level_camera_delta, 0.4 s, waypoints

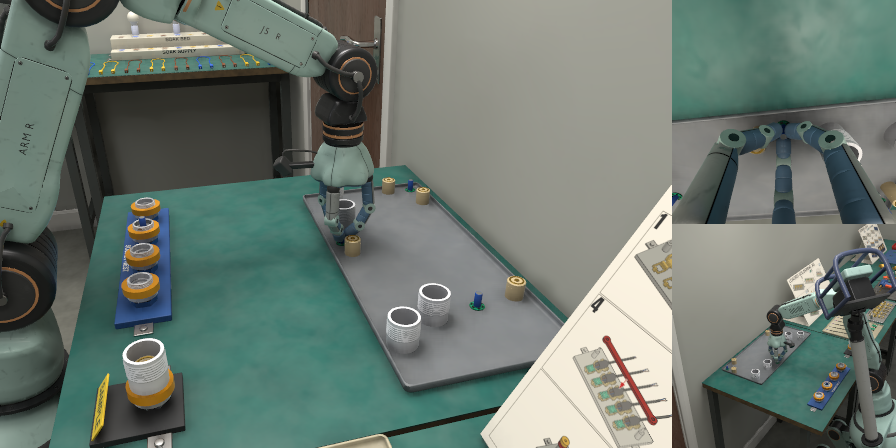R 9 416 777, -1 100 0, 35 0 94, 5, tips 0 -11 146, 8 5 146, -9 5 146. Base. Camera 444, 0 46 89, 100 0 0

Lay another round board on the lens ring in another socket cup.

R494478498500499500495t500508496i489494493m512494493 B500500500
